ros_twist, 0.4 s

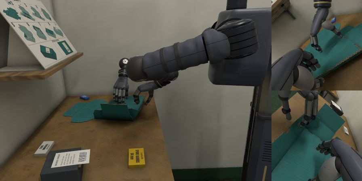R 581 -140 57, 0 2 -100, -7 100 2, 88, tips 15 -5 125, 21 99 125, 4 98 125, -12 100 122, -28 98 106. L 456 -79 79, 26 2 -97, -96 -8 -26, 26, tips 15 -26 125, 21 -67 125, 4 -68 125, -13 -68 122, -28 -70 109. Base. Camera 174 928 487, 29 -91 -31, -96 -29 -4

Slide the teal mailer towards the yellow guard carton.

right_twist: {linear: {x: 0.000, y: 0.000, z: 0.000}, angular: {x: 0.00, y: 0.00, z: 0.00}}
right_gripper: {position: 0.088}
right_thumb: {thumb_x: 0.000, thumb_y: 0.000, thumb_z: 0.000}
right_index: {index_x: 0.000, index_y: 0.000, index_z: 0.000}
right_middle: {middle_x: 0.000, middle_y: 0.000, middle_z: 0.000}
right_ring: {ring_x: 0.000, ring_y: 0.000, ring_z: 0.000}
right_little: {little_x: 0.000, little_y: 0.000, little_z: 0.000}
left_twist: {linear: {x: 0.003, y: -0.001, z: -0.005}, angular: {x: 0.00, y: 0.00, z: 0.00}}
left_gripper: {position: 0.026}
left_thumb: {thumb_x: 0.000, thumb_y: 0.000, thumb_z: 0.000}
left_index: {index_x: 0.000, index_y: 0.000, index_z: 0.000}
left_middle: {middle_x: 0.000, middle_y: 0.000, middle_z: 0.000}
left_ring: {ring_x: 0.000, ring_y: 0.000, ring_z: 0.000}
left_little: {little_x: 0.000, little_y: 0.000, little_z: 0.000}
cmd_vel: {linear: {x: 0.000, y: 0.000}, angular: {z: 0.000}}
